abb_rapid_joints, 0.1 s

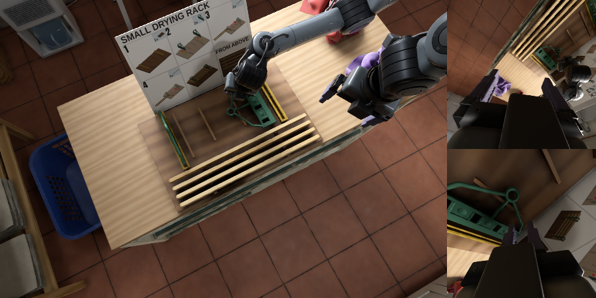R joints 35 3 -24 64 -45 -92 -13, 594 -147 970, 16 -27 -95, 96 -19 21, 26. L joints 119 31 -99 122 -74 23 -122, 385 73 1288, 2 -13 -99, 81 -58 9, 94. Torso joints 763. Base. Camera 674 306 1880, -3 -27 -96, -100 9 0
T_ROB_R: MoveAbsJ [34.8,3.2,-24.4,63.9,-45.2,-92.3,-12.9], vmax, fine, tool0;
T_ROB_R: g_MoveTo 26.5;
T_ROB_L: MoveAbsJ [118.8,30.7,-98.7,122.1,-74.1,22.8,-121.8], vmax, fine, tool0;
T_ROB_L: g_MoveTo 94.0;
Set_torso [763.0];
Set_base [0.0,0.0,0.0];

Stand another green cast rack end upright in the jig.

T_ROB_R: MoveAbsJ [34.6,0.0,-20.3,61.4,-39.2,-95.3,-7.3], vmax, fine, tool0;
